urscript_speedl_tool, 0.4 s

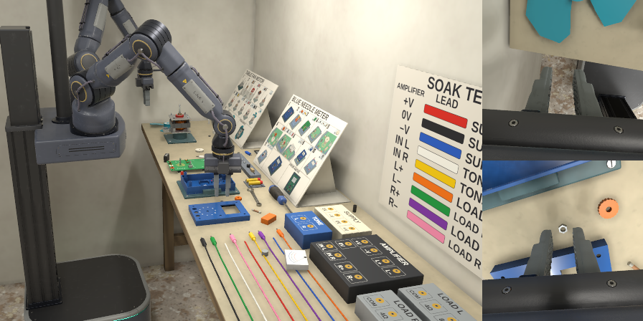R -39 610 1416, 0 100 0, 100 0 10, 22. L -415 522 2223, 2 100 1, 38 0 -93, 23. Base. Camera 646, 1 34 94, 100 -3 0

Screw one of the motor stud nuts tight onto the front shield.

speedl(in_tool([0.000, 0.001, 0.053, 0.00, 0.00, -0.18]), a=5) # right
rq_move(204) # right
speedl(in_tool([0.000, 0.000, 0.000, 0.00, 0.00, 0.00]), a=5) # left
rq_move(203) # left
set_base([0.000, 0.000, 0.000])
